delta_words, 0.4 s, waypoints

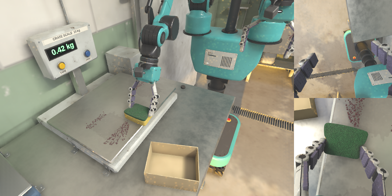R -48 412 479, -22 92 -33, -83 0 55, 77. L 377 256 549, 0 100 0, -84 0 55, 116. Camera 514, -4 61 79, 100 6 0

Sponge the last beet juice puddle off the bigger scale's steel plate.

R left 70 down 1 near 103 tipaway 0 close 1 L right 0
